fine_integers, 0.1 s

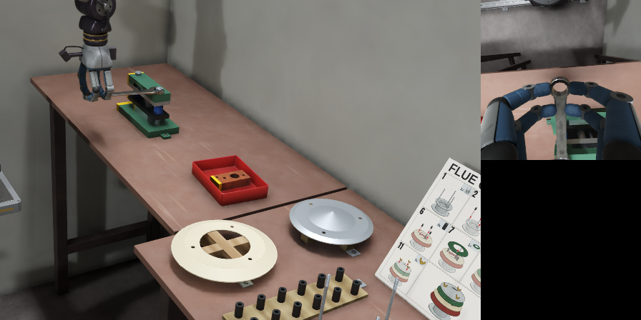R 658 66 980, 0 -1 -100, 6 100 -1, 20, tips 18 -19 130, 18 18 130, -18 13 130, -18 -14 130. Camera 25 -1435 1650, 54 71 -45, 83 -55 10
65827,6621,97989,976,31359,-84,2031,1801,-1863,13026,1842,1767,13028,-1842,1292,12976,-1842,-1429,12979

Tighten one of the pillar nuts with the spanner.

66139,9321,97989,3161,31218,48,529,1850,44,11635,1942,-1218,10636,-1742,-1216,11252,-1742,1253,11128
